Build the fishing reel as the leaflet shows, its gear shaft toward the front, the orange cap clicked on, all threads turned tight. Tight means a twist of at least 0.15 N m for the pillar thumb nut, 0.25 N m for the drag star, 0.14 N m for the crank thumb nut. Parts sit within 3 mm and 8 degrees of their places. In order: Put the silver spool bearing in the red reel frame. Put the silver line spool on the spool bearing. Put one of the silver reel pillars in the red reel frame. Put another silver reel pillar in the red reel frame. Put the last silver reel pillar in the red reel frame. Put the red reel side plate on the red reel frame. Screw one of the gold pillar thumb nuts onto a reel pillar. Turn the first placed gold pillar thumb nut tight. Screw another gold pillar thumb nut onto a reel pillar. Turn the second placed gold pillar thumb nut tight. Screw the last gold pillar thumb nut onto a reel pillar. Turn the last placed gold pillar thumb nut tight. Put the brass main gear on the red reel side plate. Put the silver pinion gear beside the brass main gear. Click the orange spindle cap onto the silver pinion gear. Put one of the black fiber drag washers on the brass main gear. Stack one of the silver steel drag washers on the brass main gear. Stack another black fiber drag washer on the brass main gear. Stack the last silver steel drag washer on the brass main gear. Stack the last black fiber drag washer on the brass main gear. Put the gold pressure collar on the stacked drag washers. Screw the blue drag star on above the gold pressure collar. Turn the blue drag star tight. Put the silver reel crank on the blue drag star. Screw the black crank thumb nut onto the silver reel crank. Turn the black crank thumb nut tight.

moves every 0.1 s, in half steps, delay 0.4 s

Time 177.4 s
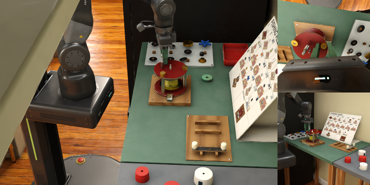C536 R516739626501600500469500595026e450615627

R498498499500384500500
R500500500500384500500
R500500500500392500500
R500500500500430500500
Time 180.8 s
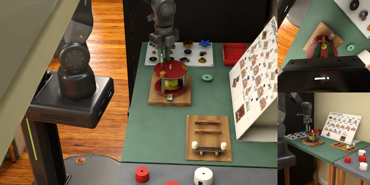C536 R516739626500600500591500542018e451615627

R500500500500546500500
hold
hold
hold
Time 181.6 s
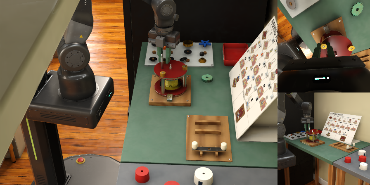C536 R516739626500600500590500456019e451615627

hold
hold
hold
hold
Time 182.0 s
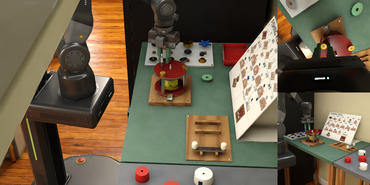C536 R516739626500600500590500456026e451615627

R505484510500496500530
R509470524500490500500
R520478547500480500500
R530498569500468500500
R538514584502462501500
R537522588502460501500
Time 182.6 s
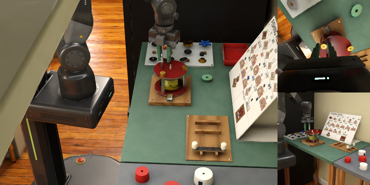C536 R517736629500600499591500458026e449615627

R537526588500460500500
R537526588501460498500
R537526588503460500500
R537526588503458500500
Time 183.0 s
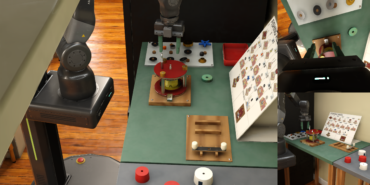C536 R524738645500600499599500483056e457617633

R537526588501458498500
R537524588501460498500
R537524585500460500500
R537526585500460500500
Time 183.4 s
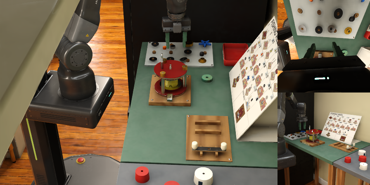C536 R532744664500600499599500513056e467622644

R537526588503464500500
R537526585503468500500
R528528568501470498500
R519526548500472500500
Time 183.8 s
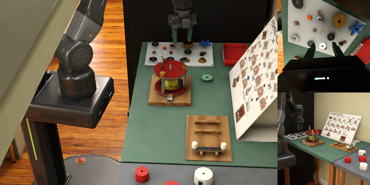C536 R540749683500600499591501542056e476630656

R509514524
R502504507501496498500
hold
hold
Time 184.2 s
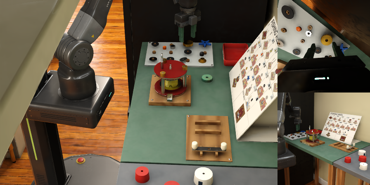C536 R546755699500600499579501561056e482638666

hold
hold
R498498496
hold
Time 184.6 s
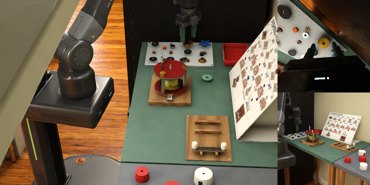C536 R546756700500600500578500563056e482639667

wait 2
R498510499
R498524499
R498528499
R498522499
R498510499
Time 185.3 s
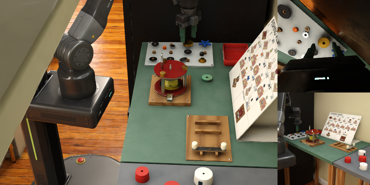C536 R546756699500600500578500563056e483639667

hold
hold
R497500497500498500460
R497500497500498500460
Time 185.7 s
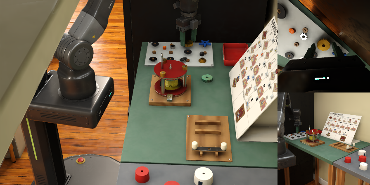C536 R547762699500600500578500563056e485641668

R498498499500500500460
R497498500500500500460
R497498500500500500490
R498498499500500500490
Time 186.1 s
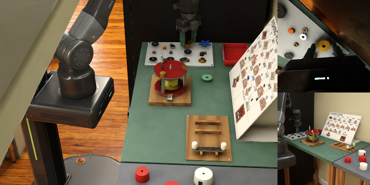C536 R546762699500600499577500563046e485641669

R498498499500500500490
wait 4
R492478485
R487458470
R477438445500498500500
R470432431500496500500
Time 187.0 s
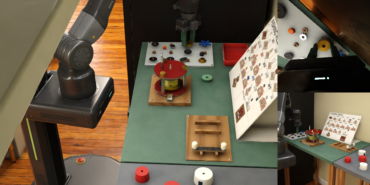C536 R546762699500600499577500563041e485641669

R467430423500496500500
R468430421500496500500
R466432420499496502500
R465434419499496502500
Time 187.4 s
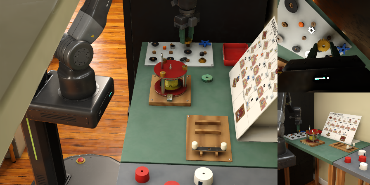C536 R543751689500600500576500564041e478632660

R465438416
R465442413500496500500
R463448412
R463454409500496500500
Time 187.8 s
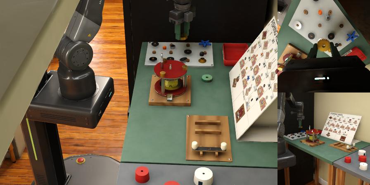C536 R536737673500600500574500567041e467623646

R461460405499496502500
R460466403497496500500
R458474402498496499500
R460480401500496500500
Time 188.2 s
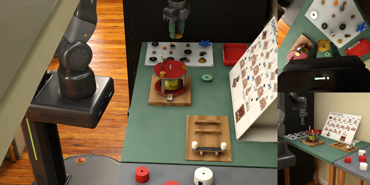C536 R529726654500600500573500569041e454616634

R460484401499496502500
R461488405497496500500
R466496420
R475504441500498500500
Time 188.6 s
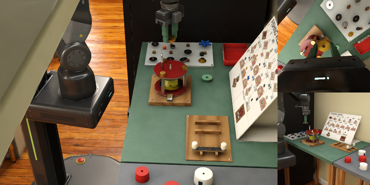C536 R520721633501600500571499571041e442613625

R488506468
R496502489
hold
hold
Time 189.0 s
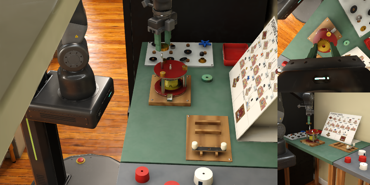C536 R514720616501600500569500572041e435613622

hold
hold
R502500501
hold
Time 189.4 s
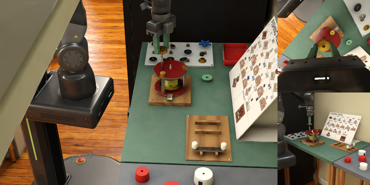C536 R513720615500600500569500573041e435613622

R500500500
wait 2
R500506497
R500512497
R501516498
R500516500
R500518500
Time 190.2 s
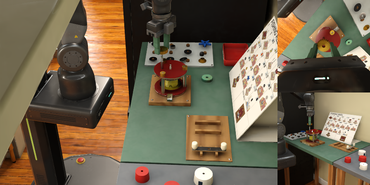C536 R513720615501600500569500573041e435613622

R497520500
R498524499
R500532500
R500544500
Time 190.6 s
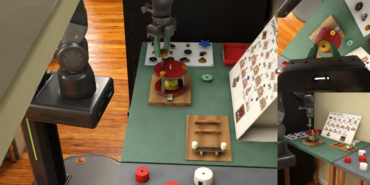C536 R514724615500600500569500572041e438613622

R499552502
R498544499
R498528499
R498512499
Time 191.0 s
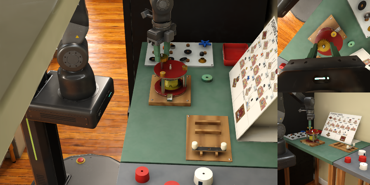C536 R514731615500600500569500572041e443614623

hold
hold
R500500500500500500510
R500500500500500500508
